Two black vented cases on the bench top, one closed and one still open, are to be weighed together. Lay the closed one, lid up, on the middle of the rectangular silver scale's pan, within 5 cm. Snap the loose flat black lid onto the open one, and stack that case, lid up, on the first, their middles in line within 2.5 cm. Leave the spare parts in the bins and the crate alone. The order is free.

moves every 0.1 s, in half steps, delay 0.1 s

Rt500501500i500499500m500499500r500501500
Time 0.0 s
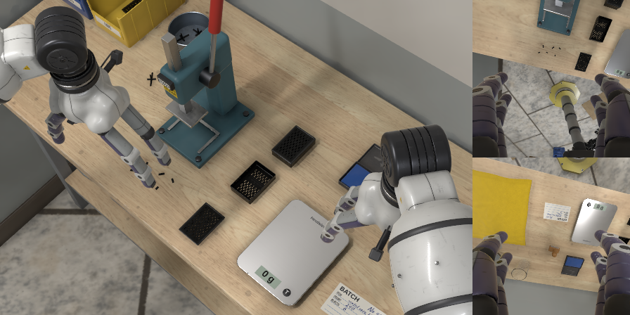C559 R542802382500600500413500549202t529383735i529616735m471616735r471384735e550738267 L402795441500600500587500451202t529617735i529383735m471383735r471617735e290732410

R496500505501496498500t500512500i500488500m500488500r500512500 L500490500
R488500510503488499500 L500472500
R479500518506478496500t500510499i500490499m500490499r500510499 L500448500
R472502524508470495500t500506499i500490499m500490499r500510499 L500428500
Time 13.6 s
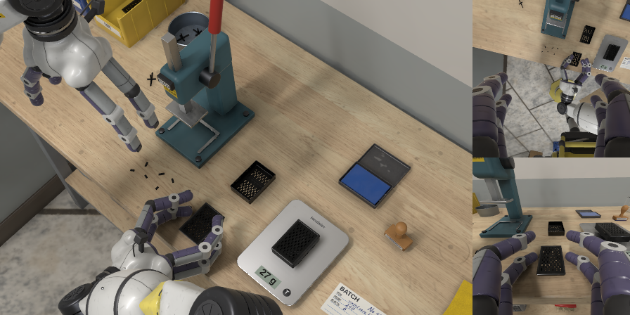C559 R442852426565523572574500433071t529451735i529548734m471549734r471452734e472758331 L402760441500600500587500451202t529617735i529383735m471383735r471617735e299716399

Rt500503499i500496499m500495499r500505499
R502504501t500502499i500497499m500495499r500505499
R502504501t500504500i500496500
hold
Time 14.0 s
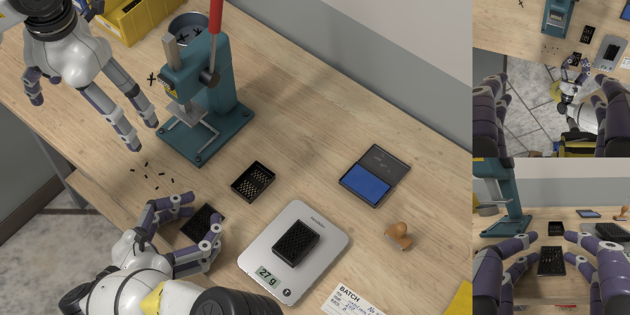C559 R442852427565524572574500433057t529458734i529541733m471544734r471456734e472758331 L402760441500600500587500451202t529617735i529383735m471383735r471617735e299716399

Rm500496500r500504500
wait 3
R502496501
R502486501
R500472500
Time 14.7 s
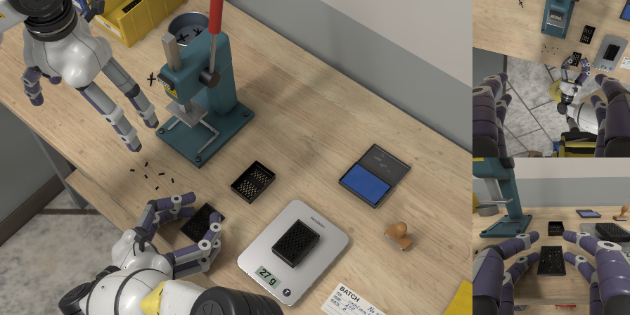C559 R442852427565524572574500433053t529460734i529539734m471543734r471457734e473758331 L402760441500600500587500451202t529617735i529383735m471383735r471617735e299716399

R498464499
R500464500
R502474501
R502486501
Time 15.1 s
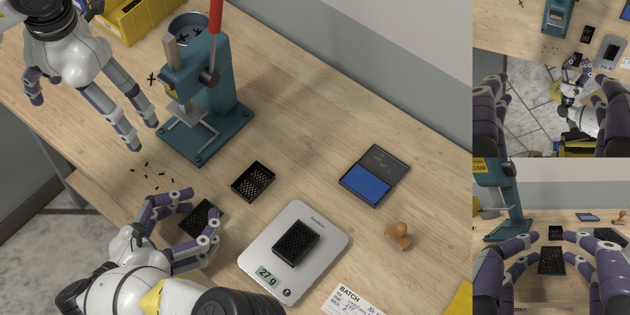C559 R442846427565524572574500433053t529460734i529539734m471543734r471457734e474753329 L402760441500600500587500451202t529617735i529383735m471383735r471617735e299716399

hold
hold
hold
hold
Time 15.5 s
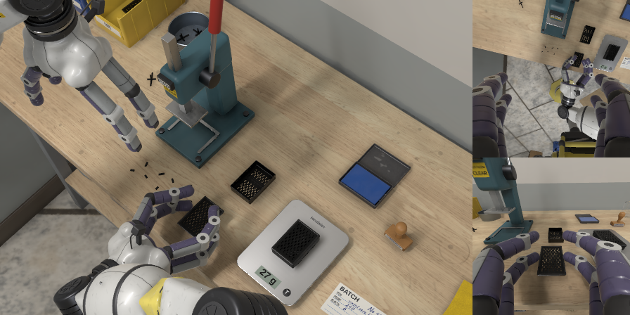C559 R443844427565524572574500433053t529460734i529539734m471543734r471457734e474752329 L402760442500600500587500451202t529617735i529383735m471383735r471617735e299716399

hold
hold
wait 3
R511498510498500499500
R525496524
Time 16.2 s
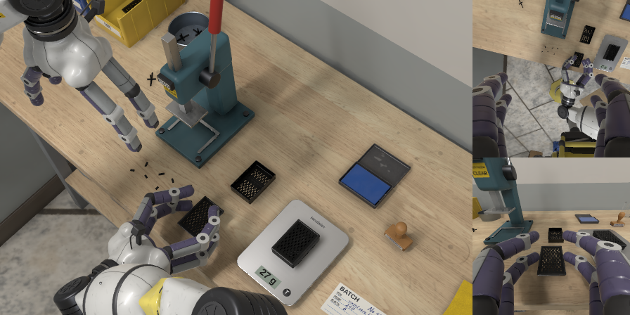C559 R443844427565524572574500433053t529460734i529539734m471543734r471457734e474752329 L402760442500600500587500451202t529617735i529383735m471383735r471617735e299716399

R541492538494500500500
R551488546492498499500
R560484552492498499500
R561486554494498500500
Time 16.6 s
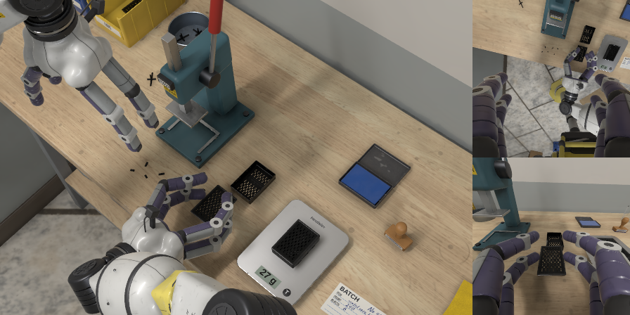C559 R452842435566526571574495433053t529460734i529539734m471543734r471457734e478751328 L402760442500600500587500451202t529617735i529383735m471383735r471617735e299716399

R562486557492498499500
R561486554492498499500
R557486553494498500500e526490488
R553488547494498500500
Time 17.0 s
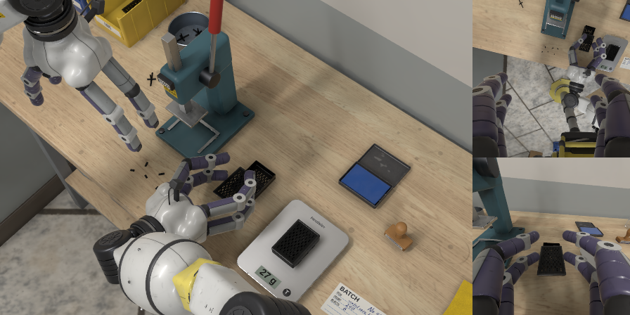C559 R465840447566530568573490433053t529460734i529539734m471543734r471457734e484750326 L402760442500600500587500451202t529617735i529383735m471383735r471617735e299716399

R540488536496498501500
R527492525
R513496511499496502500
hold
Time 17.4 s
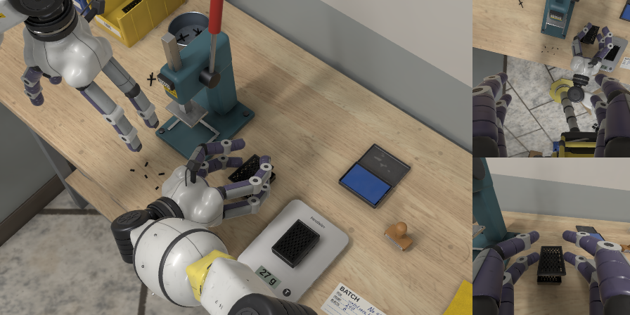C559 R472838454566532568574488433053t529460734i529539734m471543735r471457734e487750325 L402760442500600500587500451202t529617735i529383735m471383735r471617735e299716399

hold
hold
hold
hold
R500516500
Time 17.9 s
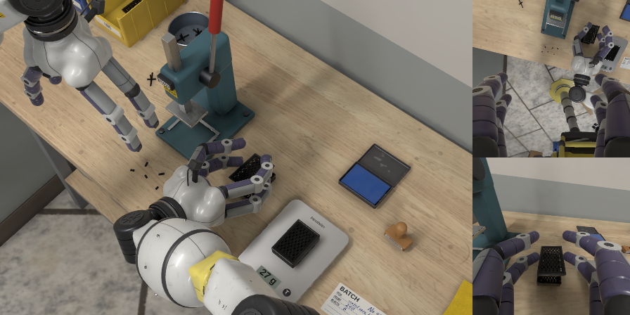C559 R473838454565532568574489434053t529460734i529539734m471543734r471457734e488750324 L402760442500600500587500451202t529617735i529383735m471383735r471617735e299716399

R500532500
R499536502501502498500
R499526502501502498500
R497520501
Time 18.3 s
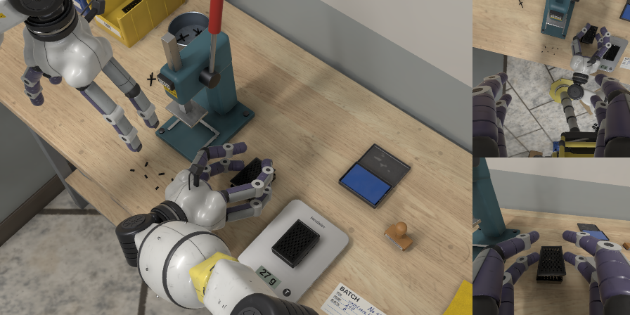C559 R473844454566532568574488434053t529460734i529539734m471543735r471457734e487753326 L402760442500600500587500451202t529617735i529383735m471383735r471617735e299716399

R500514500
R501508503
R500502506
R500500506
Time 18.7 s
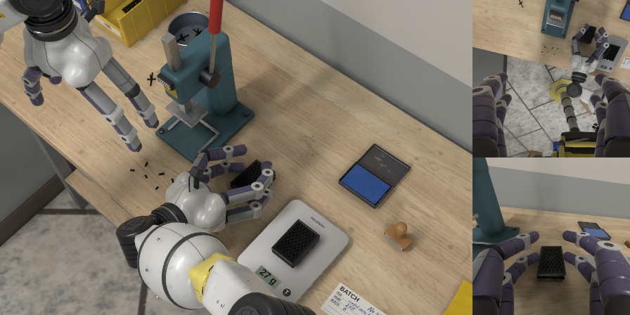C559 R473846454566532568574488433053t529460734i529539734m471543734r471457734e486755327 L402760442500600500587500451202t529617735i529383735m471383735r471617735e299716399

R498500506
R501502503504500501500
R500504500506500502500
R501506498508498501500
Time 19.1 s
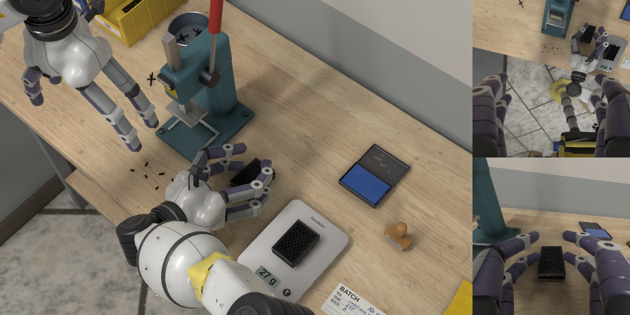C559 R472846455566531568574490433053t529460734i529539734m471543734r471457734e486756327 L402760442500600500587500451202t529617735i529383735m471383735r471617735e299716399

R501506498508498501500
R501506496508500501500
R501506498510500502500
R499506497510500502500
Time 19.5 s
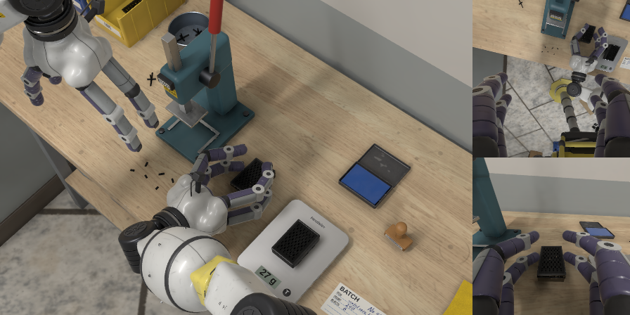C559 R473847455566528570574494433053t529460734i529539734m471543735r471457734e487758327 L402760442500600500587500451202t529617735i529383735m471383735r471617735e299716399

R501506498508500501500
R501506498506500500500
hold
R500504500502500501500
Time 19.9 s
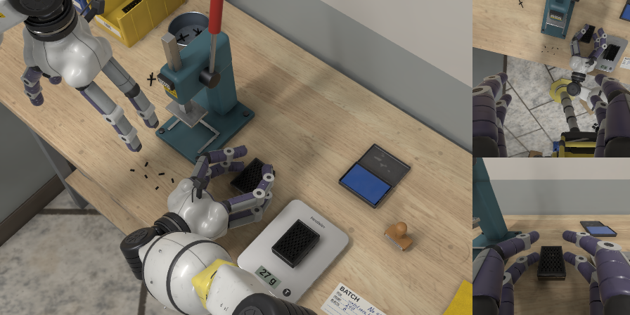C559 R473848455565524572574499433053t529460734i529539734m471543735r471457734e487760328 L402760442500600500587500451202t529617735i529383735m471383735r471617735e299716399

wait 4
R500500500t500499500m500497499r500503499
R500498500t500497500i500503500m500499499r500501499
R500496500t500494501i500506501m500502500r500497500
R500496500t500494500i500508500m500503500r500496500
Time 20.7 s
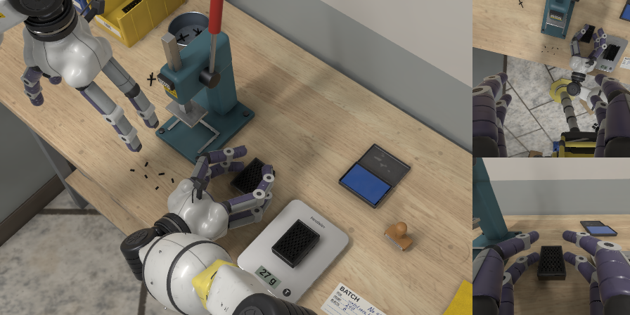C559 R473848455565524572574500433055t529459734i529540734m471544734r471457734e488760328 L402760442500600500587500451202t529617735i529383735m471383735r471617735e299716399

R500490500i500505500m500503500
R500486500t500507500i500493500m500494500r500505500
R500484500t500511500i500489500m500489500r500511500
R500488500t500511500i500489500m500489500r500511500
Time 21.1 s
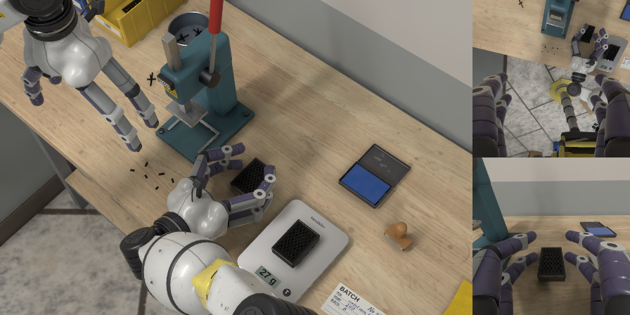C559 R473847455565524572574500433064t529456734i529545734m471545734r471454734e488759327 L402760442500600500587500451202t529617735i529383735m471383735r471617735e299716399

Rt500511500i500488500m500489500r500511500
Rt500501500i500499500m500499500r500501500
R500502500t500503499i500495499m500494499r500505499
Rt500503500i500496500m500496500r500504500
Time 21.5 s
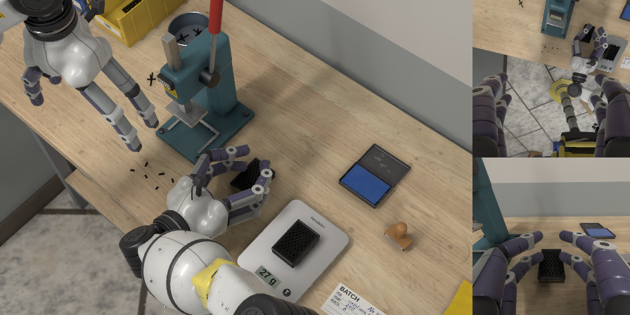C559 R473845455565524572574500433037t529469734i529531734m471532734r471467734e488758327 L402760442500600500587500451202t529617735i529383735m471383735r471617735e299716399

R500502500i500496501r500504501
R500502500i500498501m500498501r500503501
R500504500t500502499i500497499m500497499r500503499
R500504500t500499500i500499500m500499500r500501500
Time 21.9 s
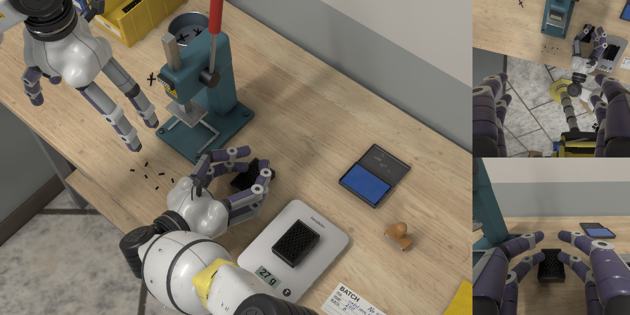C559 R473846455565524572574500433031t529472734i529528735m471529734r471471735e488758327 L402760442500600500587500451202t529617735i529383735m471383735r471617735e299716399

R500508500t500500501r500501500
R500514500
R500518500
R500524500
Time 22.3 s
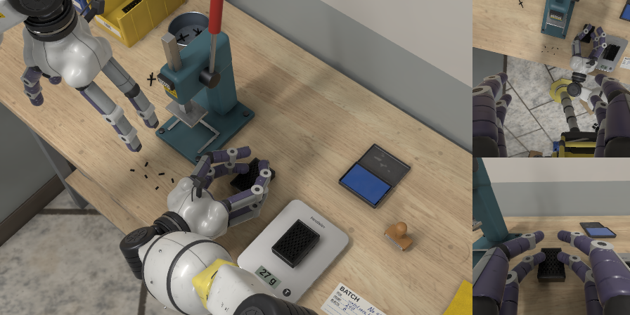C559 R473846455565524572574500433030t529472735i529527735m471528734r471472734e488759327 L402760441500600500587500451202t529617735i529383735m471383735r471617735e299716399

R500530500
R500534500
Rm500500501r500499501
R500532500497500503500
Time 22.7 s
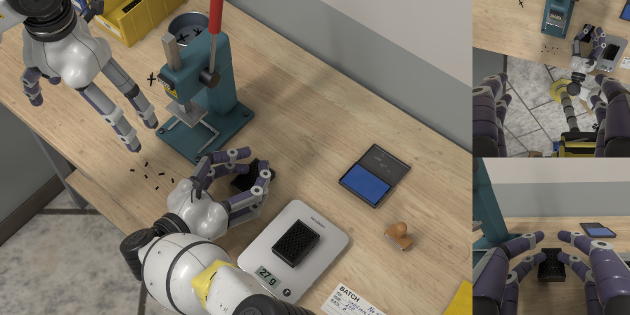C559 R473847455566522572574500433030t529472735i529527735m471528734r471473734e487760328 L401760441500600500587500451202t529617735i529383735m471383735r471617735e299716399

R502522501e496498501
R502510501e498494499
R502500501
R502492501t500495500i500506500m500506501r500493501
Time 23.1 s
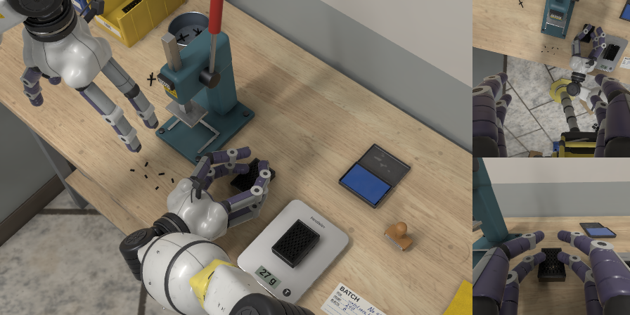C559 R473847455565523572574500433030t529472735i529527735m471528735r471473735e487759328 L401760441500600500587500451202t529617735i529383735m471383735r471617735e299716399

R502490501497500503500t500483500i500517500m500520500r500479501
R502490501494500504500t500480500i500520500m500525500r500474500
R502492501494500506500m500515499r500485499
R501494503493500508500m500504499r500496499
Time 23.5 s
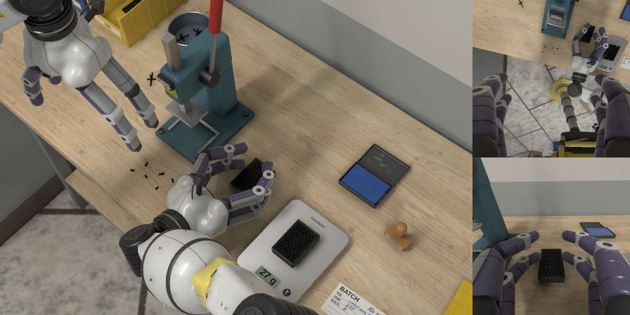C559 R473845455565526571574499433060t529456735i529542735m471545735r471455736e488757327 L402760442500600500587500451202t529617735i529383735m471383735r471617735e299716399

R503496503493500508500
R503494503493500508500r500502500
R503494503491500507500
R501492503491500507500r500501500
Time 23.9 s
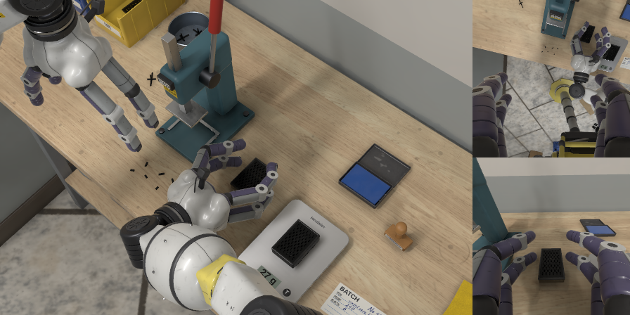C559 R473844455564533570574500433072t529451735i529548735m471549734r471450735e491755325 L402760442500600500587500451202t529617735i529383735m471383735r471617735e299716399

R501494503494500506500
R501494503496500505500
R502498501497500503500
hold
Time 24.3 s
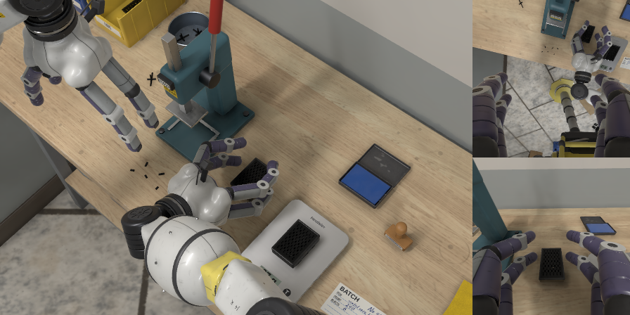C559 R473843456562540568574500432072t529451735i529548735m471549734r471451735e493754324 L402760442500600500587500451202t529617735i529383735m471383735r471617735e299716399

hold
R502512501502498501500
R502524501
R502528501
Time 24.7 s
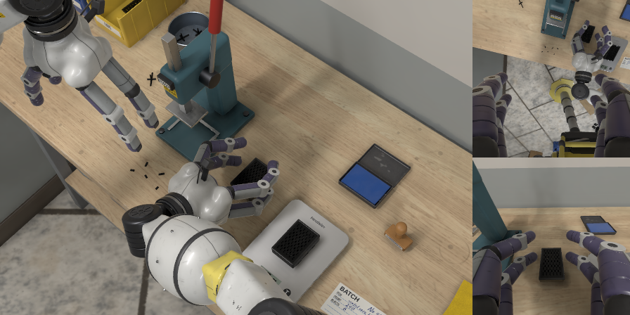C559 R473844456562541568574500433072t529451735i529548735m471549734r471451735e493754324 L402760441500600500587500451202t529617735i529383735m471383735r471617735e299716399

R500522500t500507500i500493500m500494500r500506500
R500514500t500502500i500498500m500499500r500502500
R500508500t500505499i500493499m500494499r500506499
Rt500506500i500494500m500495500r500505500
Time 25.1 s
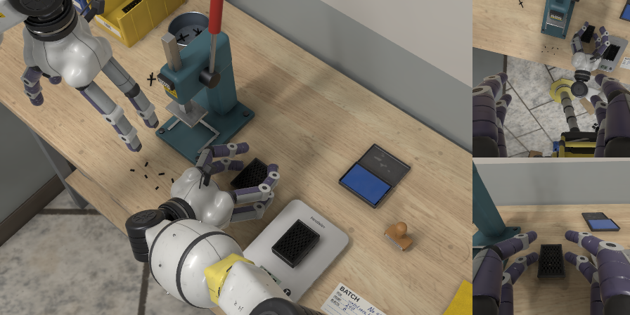C559 R474849456561540568574500433064t529455735i529545735m471546734r471455735e494757325 L402760442500600500587500451202t529617735i529383735m471383735r471617735e299716399

Rt500505500
Rt500501500i500499500m500500501r500501500
Rt500501499i500497499m500496499r500504499
Rt500502499i500496499m500495499r500506499
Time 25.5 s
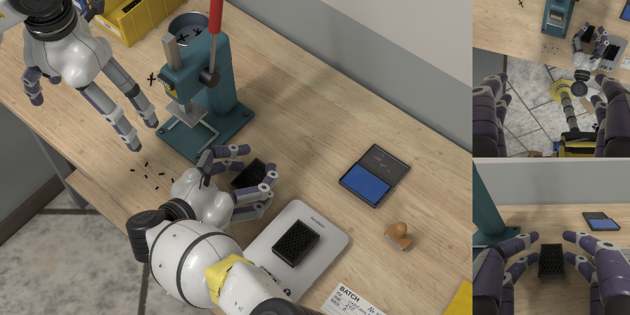C559 R474849456561540568574500433054t529460735i529539735m471545735r471457735e494757325 L402760441500600500587500451202t529617735i529383735m471383735r471617735e299716399

Rt500504500i500495499m500493499r500507499
Rt500503500
hold
hold
R500488500
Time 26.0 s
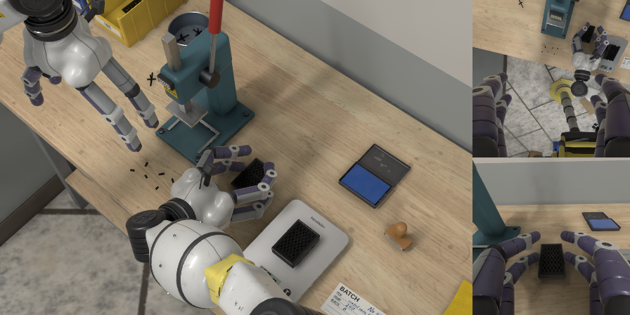C559 R474849456561540568574500433045t529464734i529535734m471544735r471458735e494757325 L402760442500600500587500451202t529617735i529383735m471383735r471617735e299716399

R500474500
R501456498
R501448498e503464486
R500452500
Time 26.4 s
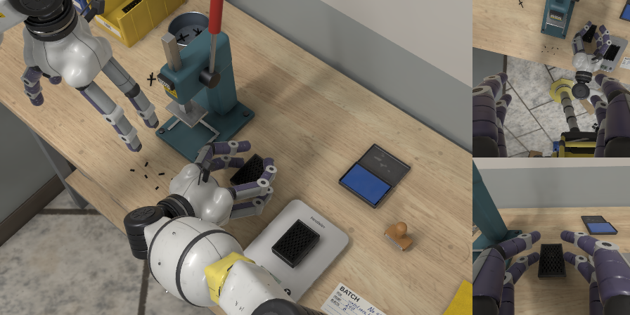C559 R474843455561540568574500433045t529464734i529534734m471544735r471458735e494754324 L402760442500600500587500451202t529617735i529383735m471383735r471617735e299716399

R499464502
R500482500
R500492500
hold
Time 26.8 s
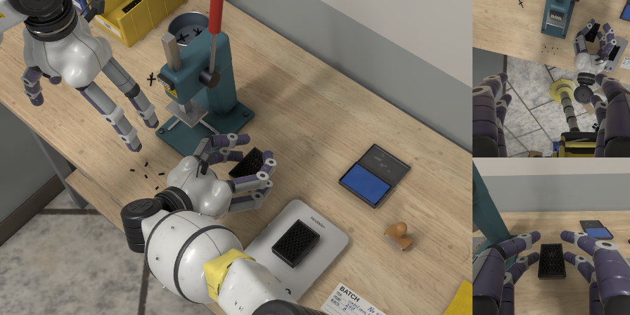C559 R474836455561541568574500433045t529464734i529534734m471544735r471458735e495749322 L402760442500600500587500451202t529617735i529383735m471383735r471617735e299716399

hold
hold
R510496484
R521490467
R534482442
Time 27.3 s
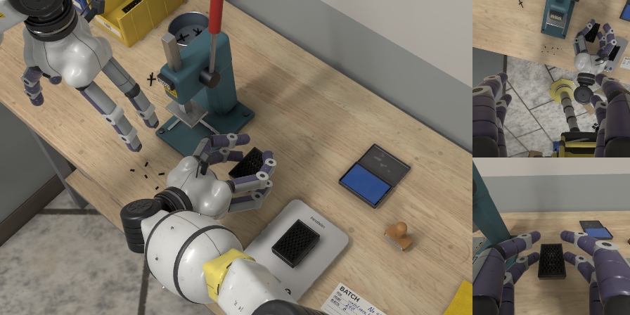C559 R474836455561540568574500433045t529464734i529534733m471544735r471458735e495748321 L402760442500600500587500451202t529617735i529383735m471383735r471617735e299716399

R544482425
R552486410e565458445
R556494405e563462444
R556502405e560470445
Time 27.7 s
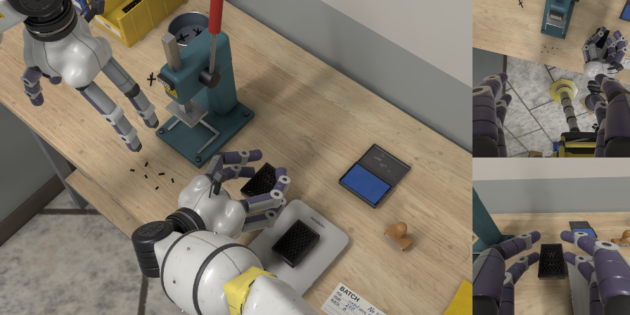C559 R482832439560540569575501434045t529464734i529534733m471544735r471458735e507741312 L402760442500600500587500451202t529617735i529383735m471383735r471617735e299716399

R558506404e558476447
R554508411e552482451
R546510419e544486456
R533520444
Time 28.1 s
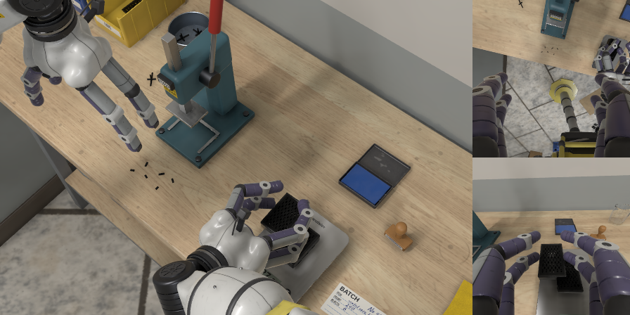C559 R494833419560540570576501435045t529464734i529534733m471544735r471458735e521735299 L402760441500600500587500451202t529617735i529383735m471383735r471617735e299716399

R519530471
R508532490
R501524498
R500512500t500496500i500504500m500497499r500503499
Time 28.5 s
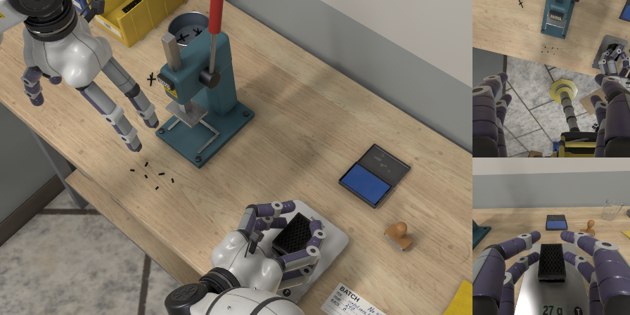C559 R498838411560540569575501434045t529464734i529534733m471544735r471458735e526737296 L402760442500600500587500451202t529617735i529383735m471383735r471617735e299716399

R500506500t500490501i500511501m500503500r500496500
Rt500487501i500515501m500506500r500492500
Ri500512501m500506500r500492500
Rt500495500r500495500
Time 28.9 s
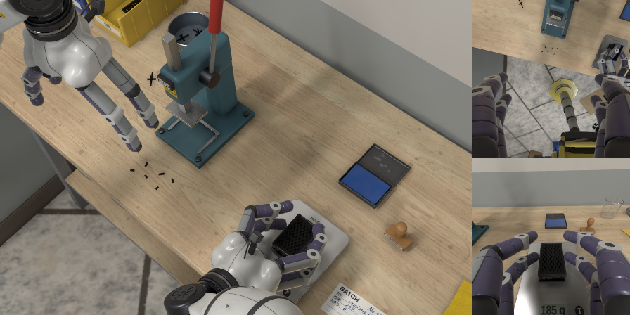C559 R498840411561540568574500433065t529454735i529544734m471547735r471454735e525738297 L402760442500600500587500451202t529617735i529383735m471383735r471617735e299716399

hold
R500498500t500495500i500505500m500505500r500495500
R500482500t500485500i500515500m500515500r500485500
R499464497
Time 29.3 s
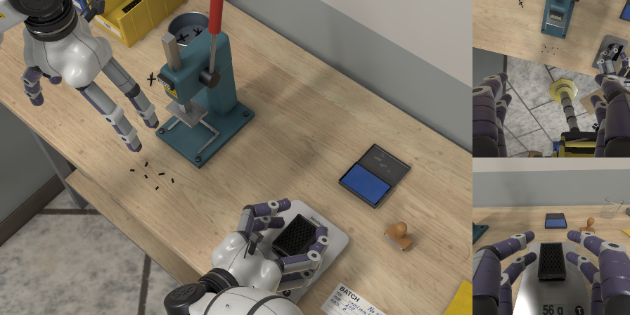C559 R498840411561540568574500433078t529448735i529551735m471551735r471448735e525738297 L402760442500600500587500451202t529617735i529383735m471383735r471617735e299716399

R491446490e498462476
R482436481e493454472
R465432462r500499500e489452472
R453434447e485452476
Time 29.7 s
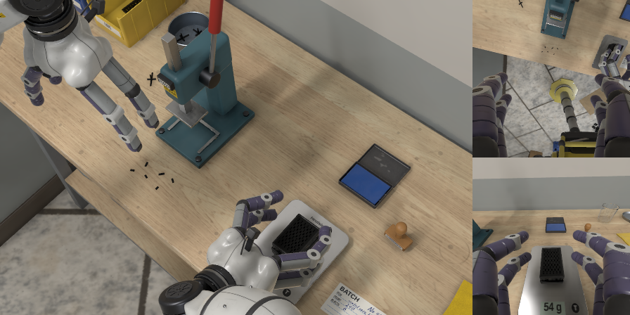C559 R497830409561540568575500433104t529435735i529564735m471565735r471435735e525731293 L402760442500600500587500451202t529617735i529383735m471383735r471617735e299716399

R448440443e480454480
R453448447e478460485
R465464462e482472491
R478476477e484480496
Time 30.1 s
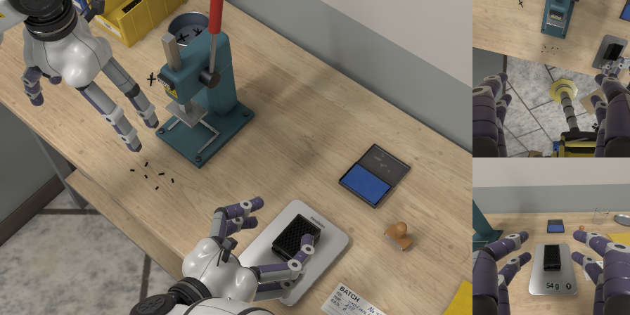C559 R486817398560540569575501434105t529435735i529565735m471565735r471435735e522722287 L402760441500600500587500451202t529617735i529383735m471383735r471617735e299716399

R489490490
hold
hold
hold
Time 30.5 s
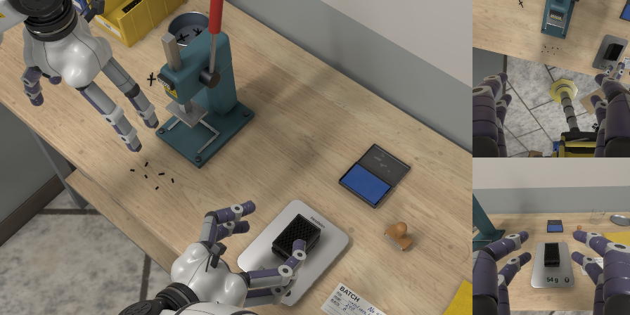C559 R483813394561540568574500433105t529435735i529565735m471565735r471435735e520719287 L402760441500600500587500451202t529617735i529383735m471383735r471617735e299716399

hold
hold
hold
hold
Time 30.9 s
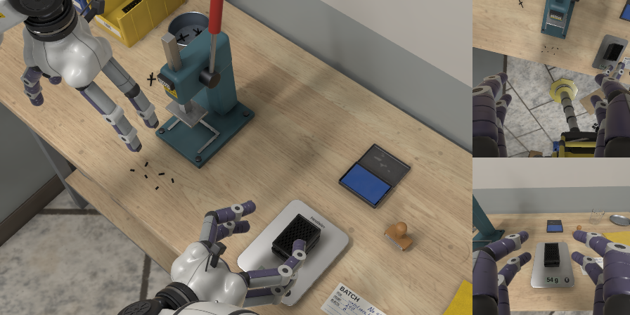C559 R483813395561540568574500433105t529435735i529565735m471565735r471435735e520719287 L402760441500600500587500451202t529617735i529383735m471383735r471617735e299716399

hold
hold
hold
hold
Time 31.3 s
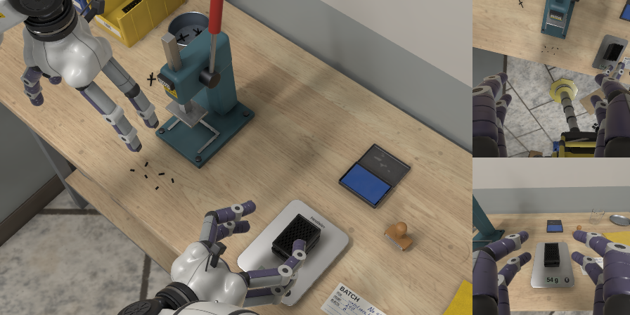C559 R483813395561540568574500433105t529435735i529565735m471565735r471435735e520719287 L402760441500600500587500451202t529617735i529383735m471383735r471617735e299716399

done
